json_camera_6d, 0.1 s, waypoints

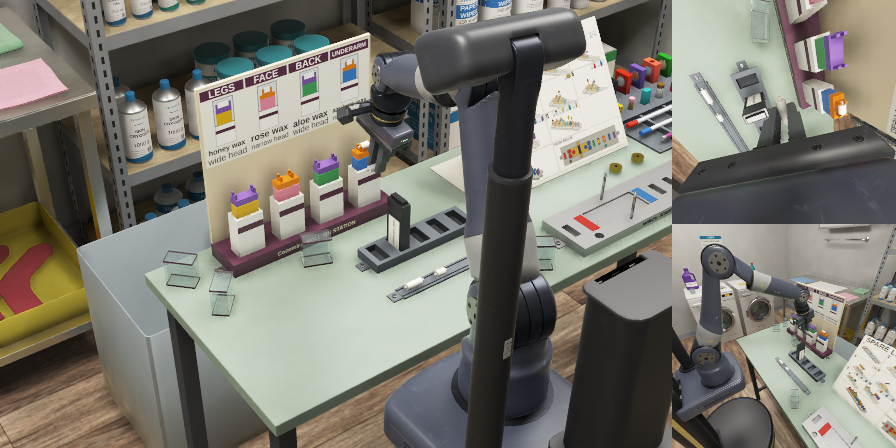R 78 -116 1942, -12 67 73, -57 -65 50, 12. Base. Camera 1245, -2 -81 -59
{"arm": {"position": [0.078, -0.116, 1.942], "rotation": [-0.815, 0.358, -0.456, -0.568, -0.652, 0.502], "gripper": 0.012}, "base": [0.000, 0.000, 0.000]}

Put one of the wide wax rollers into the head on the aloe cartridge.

{"arm": {"position": [0.013, -0.142, 1.960], "rotation": [-0.812, 0.357, -0.461, -0.572, -0.644, 0.509], "gripper": 0.008}, "base": [0.000, 0.000, 0.000]}
